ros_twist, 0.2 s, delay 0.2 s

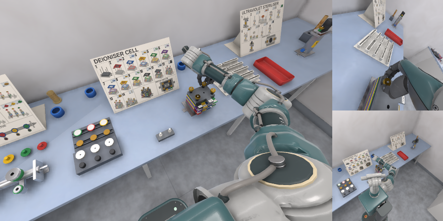R 549 -478 133, 2 -1 -100, -11 -99 1, 15, tips 16 32 124, 24 59 125, 6 64 126, -10 43 56, -22 42 51. Base. Head -27 55. Camera 119 -38 714, 51 -26 -82, -45 -89 0

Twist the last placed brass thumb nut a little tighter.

twist: {linear: {x: -0.004, y: 0.000, z: 0.001}, angular: {x: 0.00, y: 0.00, z: 0.36}}
gripper: {position: 0.018}
thumb: {thumb_x: -0.001, thumb_y: -0.015, thumb_z: 0.003}
index: {index_x: 0.000, index_y: 0.011, index_z: 0.001}
middle: {middle_x: -0.001, middle_y: 0.016, middle_z: 0.004}
ring: {ring_x: 0.000, ring_y: 0.000, ring_z: 0.000}
little: {little_x: 0.000, little_y: 0.000, little_z: 0.000}
cmd_vel: {linear: {x: 0.000, y: 0.000}, angular: {z: 0.00}}
head: {pan: 0.00, tilt: 0.00}
